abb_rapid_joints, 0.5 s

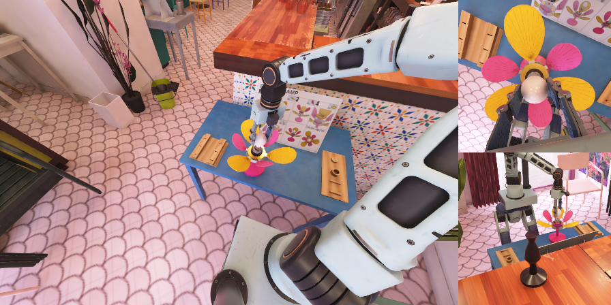R joints 27 33 67 114 -36 57 -161, 415 187 234, 0 1 -100, 61 -79 0, 54. Torso joints 346. Base. Camera -13 161 731, 53 20 -83, 36 -93 0
MoveAbsJ [26.8,32.8,66.7,113.5,-36.0,57.5,-160.5], vmax, fine, tool0;
g_MoveTo 53.6;
Set_torso [346.4];
Set_base [0.0,0.0,0.0];

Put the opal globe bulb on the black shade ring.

MoveAbsJ [25.7,33.8,65.3,114.3,-37.4,55.9,-159.4], vmax, fine, tool0;
g_MoveTo 47.0;
Set_base [0.1,0.0,0.0];
